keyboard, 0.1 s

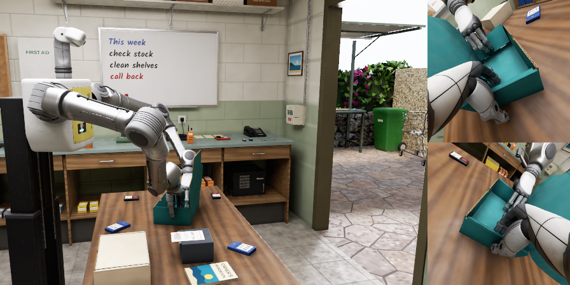R -172 569 1453, 0 100 -1, 16 1 99, 32, tips 15 27 134, 25 74 135, 7 76 135, -11 72 131. L -138 600 1661, 1 100 0, -3 0 100, 81, tips 11 -3 134, 25 -99 135, 6 -102 135, -11 -99 131. Base. Camera 619, 0 17 98, 100 0 0

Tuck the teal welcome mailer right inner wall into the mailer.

R> f1 s1 i1 x18 thumb 0 1 -1 index 0 -3 0 middle 0 -1 -1 L> x15 middle 0 1 -1
